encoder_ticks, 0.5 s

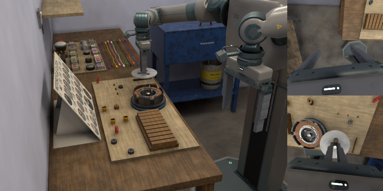R joints 50 69 -49 132 -99 101 67, 429 -370 932, 0 0 -100, -18 -98 0, 15. L joints -27 121 27 124 112 -73 45, 456 390 1081, 0 0 -100, 0 -100 0, 128. Torso joints 718. Base. Camera 1021 976 1552, -36 -81 -46, -91 41 -2
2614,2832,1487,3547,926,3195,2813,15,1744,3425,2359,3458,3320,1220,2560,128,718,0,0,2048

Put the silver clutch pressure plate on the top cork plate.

2792,2627,1293,3517,916,3215,3004,0,1747,3423,2359,3460,3320,1219,2561,128,717,0,0,2048
